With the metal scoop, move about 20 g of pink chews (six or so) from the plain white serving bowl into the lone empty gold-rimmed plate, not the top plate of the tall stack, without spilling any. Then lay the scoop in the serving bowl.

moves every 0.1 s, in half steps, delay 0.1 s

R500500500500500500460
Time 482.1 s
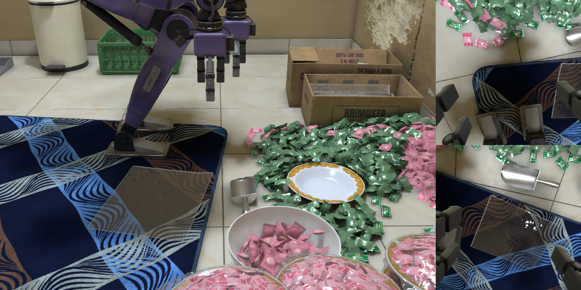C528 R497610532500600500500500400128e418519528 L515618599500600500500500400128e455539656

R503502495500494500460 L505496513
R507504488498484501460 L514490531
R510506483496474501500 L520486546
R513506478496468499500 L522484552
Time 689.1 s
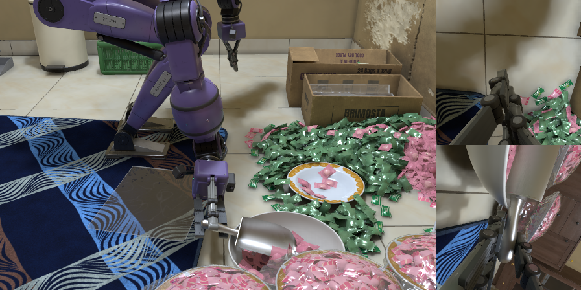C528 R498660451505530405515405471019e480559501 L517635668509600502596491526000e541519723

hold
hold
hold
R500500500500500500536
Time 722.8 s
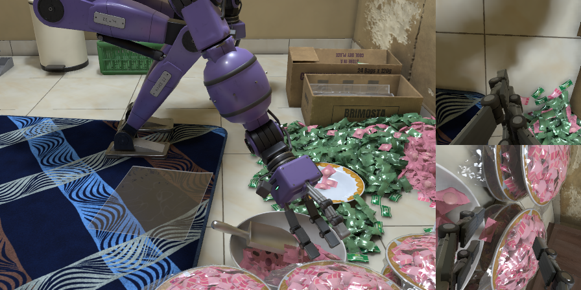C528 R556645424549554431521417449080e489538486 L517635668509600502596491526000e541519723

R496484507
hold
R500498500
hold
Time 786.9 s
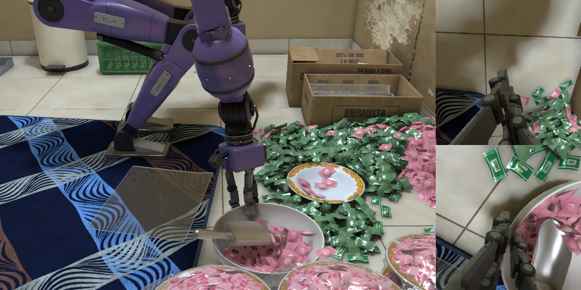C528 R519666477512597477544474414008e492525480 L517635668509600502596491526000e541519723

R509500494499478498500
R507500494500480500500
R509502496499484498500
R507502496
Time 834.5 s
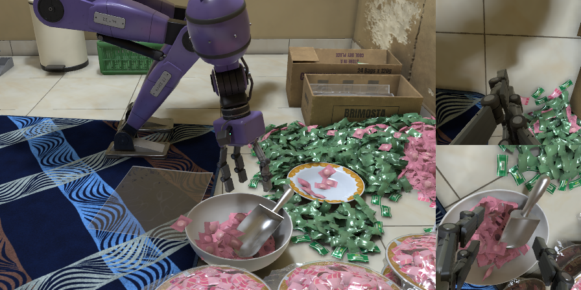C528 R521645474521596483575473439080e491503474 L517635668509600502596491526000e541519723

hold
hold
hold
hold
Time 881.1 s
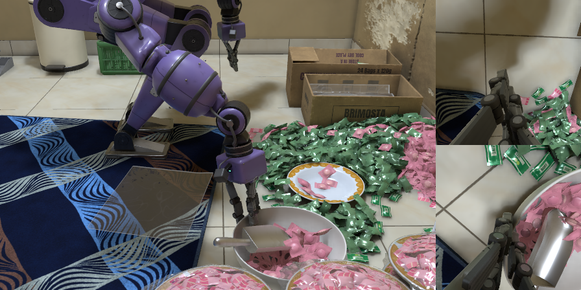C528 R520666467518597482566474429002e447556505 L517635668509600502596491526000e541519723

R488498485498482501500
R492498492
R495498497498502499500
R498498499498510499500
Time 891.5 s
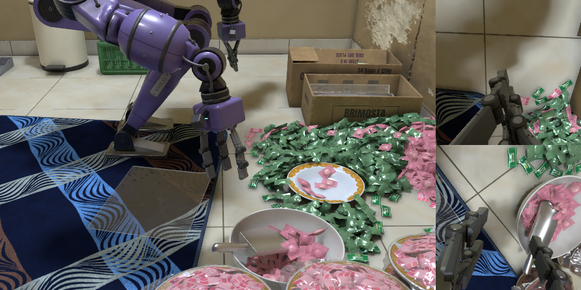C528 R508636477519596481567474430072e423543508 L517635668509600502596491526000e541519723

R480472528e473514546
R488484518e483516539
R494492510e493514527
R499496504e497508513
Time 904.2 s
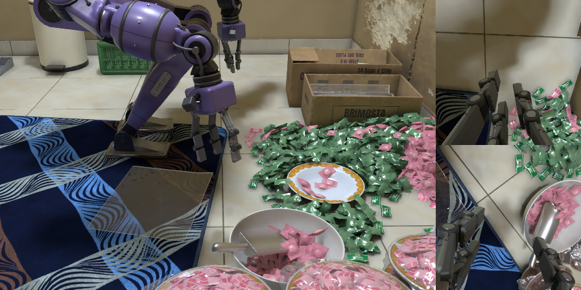C528 R504630483519596481567474430080e416546519 L517635668509600502596491526026e541519723

L500500500500500500534
hold
hold
hold
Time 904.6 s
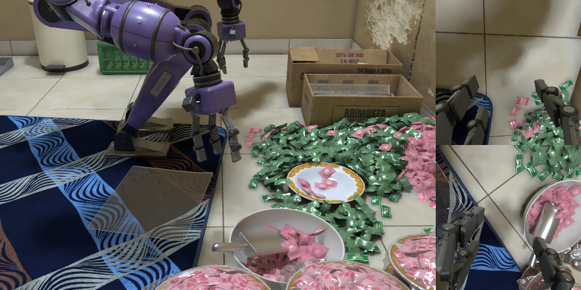C528 R504630483519596481567474430080e416546519 L517635668509600502596491526080e541519723

hold
hold
hold
hold
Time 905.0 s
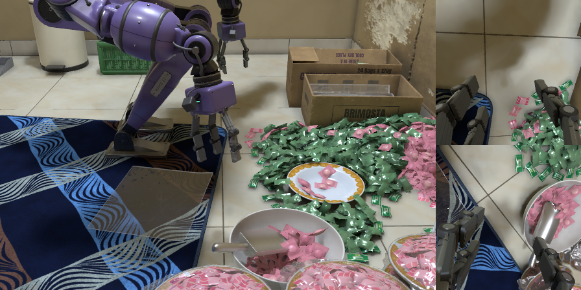C528 R504630483519596481567474430080e416546519 L517635668509600502596491526080e541519723

hold
hold
hold
hold
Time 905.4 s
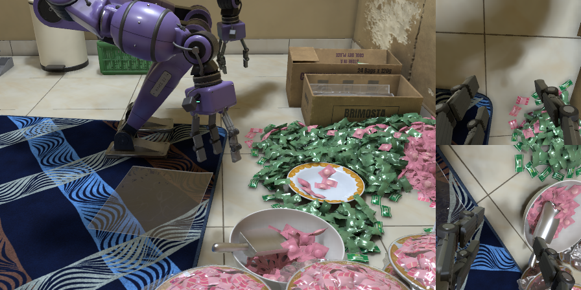C528 R504630483519596481567474430080e416546519 L517635668509600502596491526080e541519723

done
